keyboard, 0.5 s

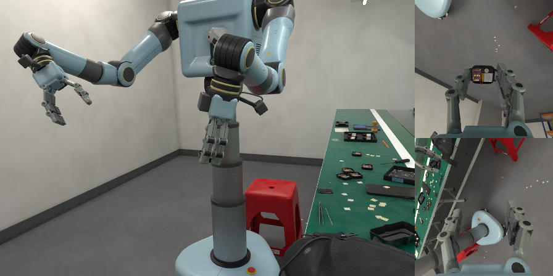R -361 67 755, 55 78 -31, -83 52 -18, 76. L -8 170 624, -28 95 12, 16 17 -97, 45. Camera 354, -1 20 98, 100 5 0

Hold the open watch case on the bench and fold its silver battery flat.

R> a1 r1 L> d81 f26 s17 i2 q17 l6 x9
